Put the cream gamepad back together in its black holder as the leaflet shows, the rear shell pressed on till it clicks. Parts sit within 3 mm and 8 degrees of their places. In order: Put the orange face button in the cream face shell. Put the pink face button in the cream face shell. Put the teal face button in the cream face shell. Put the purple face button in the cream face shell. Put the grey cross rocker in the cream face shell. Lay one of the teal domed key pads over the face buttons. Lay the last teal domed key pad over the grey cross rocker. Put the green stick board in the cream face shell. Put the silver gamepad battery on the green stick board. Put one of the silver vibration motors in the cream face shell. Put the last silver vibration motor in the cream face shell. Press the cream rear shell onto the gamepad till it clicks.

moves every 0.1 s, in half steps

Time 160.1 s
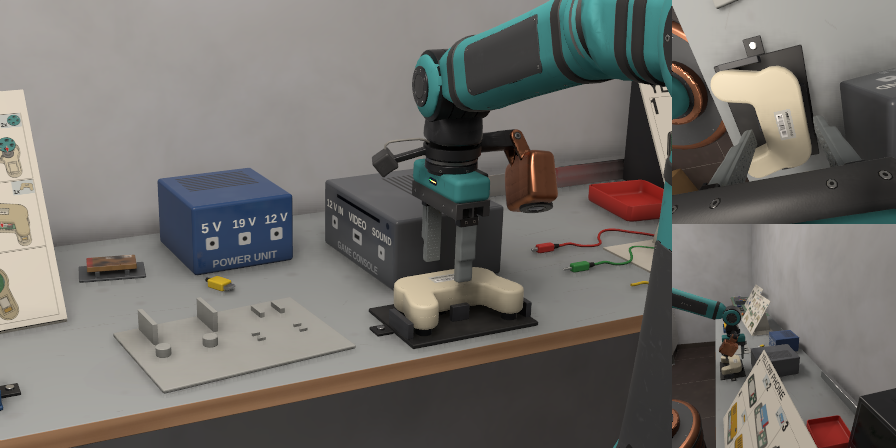C519 R532627561500600500461500592068

R501398498
R500412498
R500438498
R500460500
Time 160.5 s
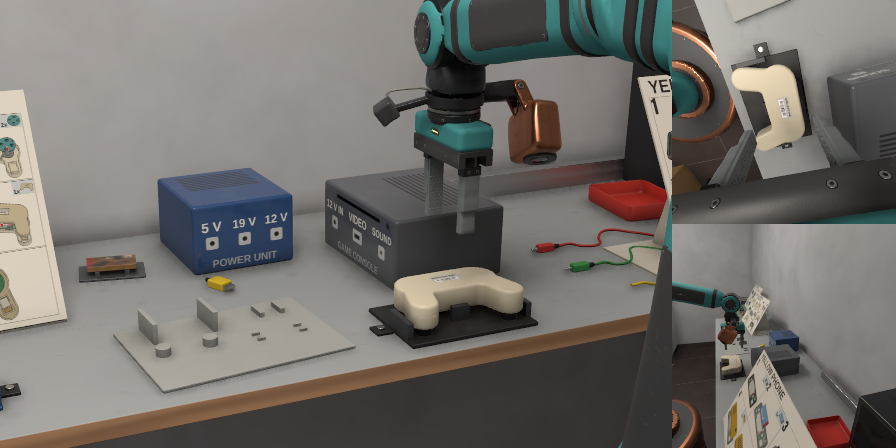C519 R532611561500600500461500592068

hold
R501490498
R501496498
hold
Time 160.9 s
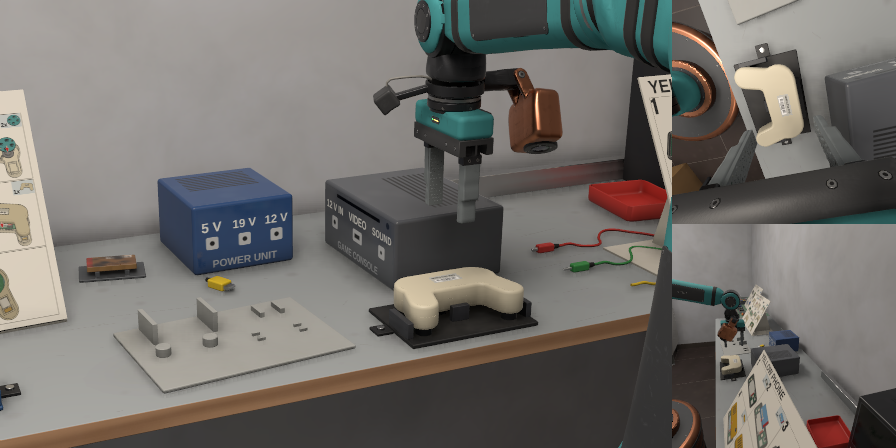C519 R532608561500600500461500592068

hold
hold
hold
hold
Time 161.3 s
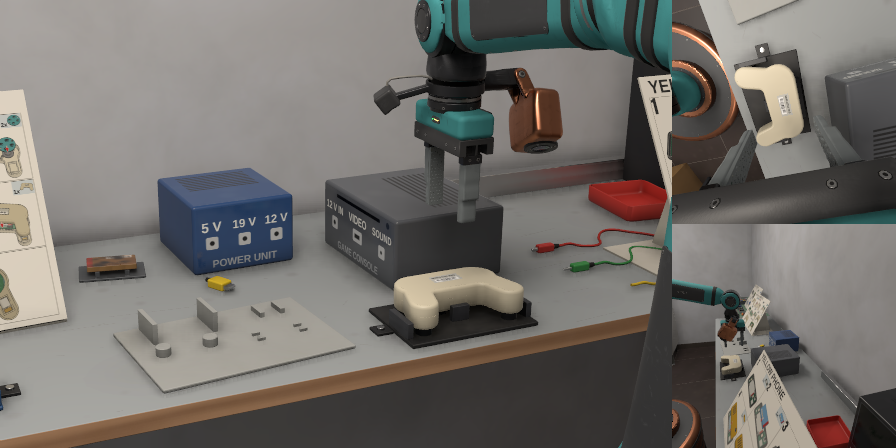C519 R532608561500600500461500592068

hold
hold
hold
hold
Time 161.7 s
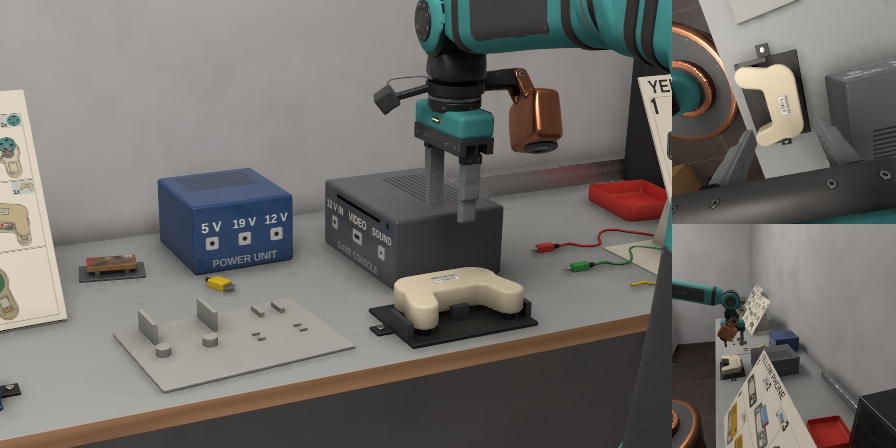C519 R532608561500600500461500592068

done
